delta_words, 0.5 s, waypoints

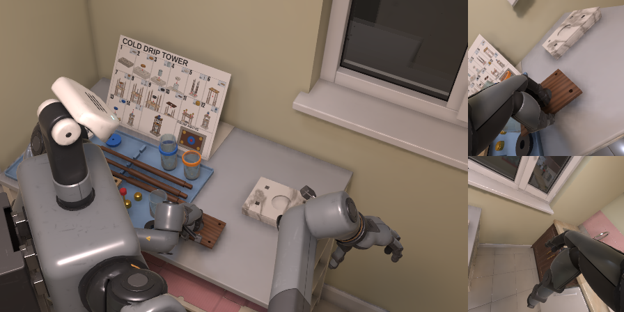R 285 1036 733, 0 100 0, 92 0 40, 96, tips 17 -13 122, 29 106 123, 6 107 125, -18 107 121. L -82 1490 1117, -10 99 5, -45 0 -89, 19, tips 17 -29 123, 25 -65 124, 6 -66 124, -13 -42 57. Base. Camera 2315, 2 72 69, 100 -3 0

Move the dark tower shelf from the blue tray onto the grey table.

R right 0 L right 3 down 11 tipaway 1 cw 4 tipright 1 close 15t503475491i499512496m500513494r500501501 B500500500
